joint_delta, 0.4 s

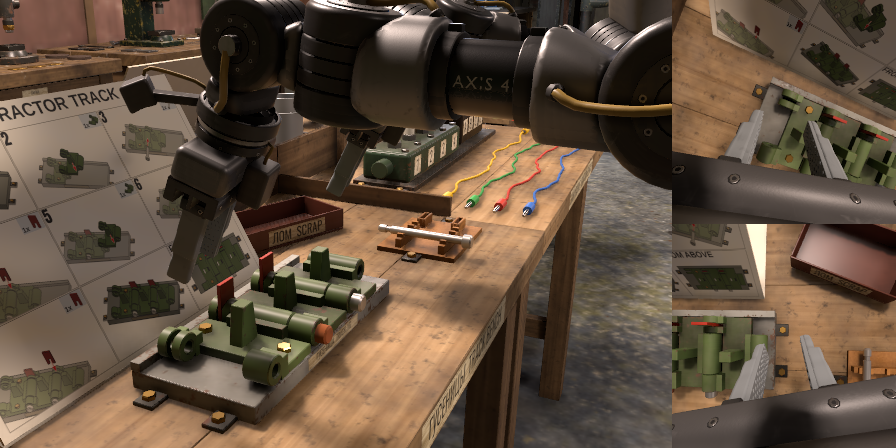R joints -1 14 -8 109 -32 -82 53, 466 -269 135, 41 -8 -91, -17 -98 1, 36. L joints 22 -9 -24 76 2 -77 12, 587 24 143, 35 -15 -93, -23 -97 7, 46. Torso joints 945. Base. Camera 427 618 380, 5 -94 -33, -100 -5 0

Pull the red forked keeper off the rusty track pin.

R398566479573449683671500 L465532328466562721532500 B500500500
